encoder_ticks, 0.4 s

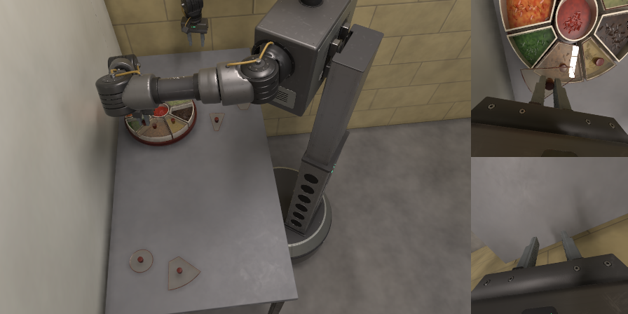R joints 88 14 -120 70 -60 8 36, 599 -181 126, 0 0 -100, 92 39 0, 44. L joints 85 36 -112 91 -65 -5 -100, 529 298 122, 0 0 -100, -91 -42 0, 16. Torso joints 912. Base. Camera -228 898 1257, 27 -47 -84, -87 -50 0
3053,2203,679,2846,1363,2141,2458,44,3013,2457,779,3079,1303,1994,905,16,912,0,0,2048

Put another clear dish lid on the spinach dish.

3053,2203,679,2847,1362,2141,2459,44,2981,2337,784,2841,1317,2060,888,0,912,0,0,2048
